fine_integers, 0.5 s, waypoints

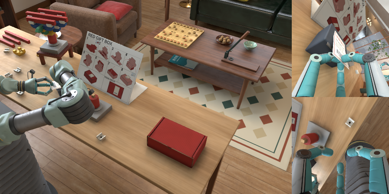R 440 -240 921, 17 0 -99, -99 -1 -17, 39, tips 0 -28 133, 24 13 133, -24 14 132. L 538 102 817, 75 -64 -17, 14 -11 98, 0, tips 0 11 132, 5 -2 132, -5 -2 132. Base. Camera -97 -1036 1806, 59 45 -67, 61 -80 0
44016,-23983,92115,-21394,21244,-1847,3939,0,-2805,13276,2362,1339,13257,-2404,1410,13249,53835,10192,81706,16197,7569,6278,0,0,1079,13176,538,-181,13159,-499,-159,13193,0,0,0

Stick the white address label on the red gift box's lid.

44000,-23925,92160,-21384,21237,-1856,4029,0,-2790,13272,2422,1438,13280,-2376,1367,13277,53620,10884,85715,16169,7627,6360,1127,0,-455,11956,-1442,807,11113,1644,983,11007,-11,18,2
